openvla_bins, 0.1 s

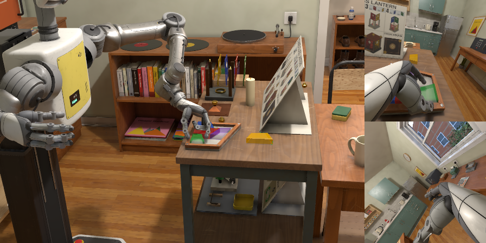R -291 1 1183, 93 -11 36, 37 40 -84, 104, tips 9 -10 133, 25 112 135, 7 113 135, -11 113 131. L 54 49 1763, 4 95 -31, -100 4 2, 32, tips 13 -17 134, 16 -84 136, 7 -47 80, -11 -43 71. Base. Camera 827, -5 -91 -42

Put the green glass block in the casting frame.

128 128 128 128 128 128 255 128 128 128 128 128 128 128 128 128 128 128 128 128 123 126 130 128 128 79 128 128 128 128 128 128 128 128 128 128 128 128 128 128 128
